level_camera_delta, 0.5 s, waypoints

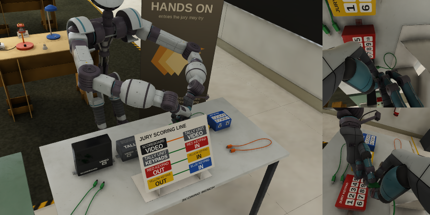R 163 1072 1357, -16 96 24, 96 9 28, 16, tips 21 40 153, 30 77 155, 6 76 154. L 165 1079 1387, -52 -1 -85, 14 -99 -8, 0, tips 22 -44 153, 24 -73 155, 9 -55 81. Base. Camera 1268, 3 58 81, 100 -6 0

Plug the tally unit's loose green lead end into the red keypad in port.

R499500500500500500484t501511498i500491498m500493500 L499500500t501495499i500505499m500500500 B500500500
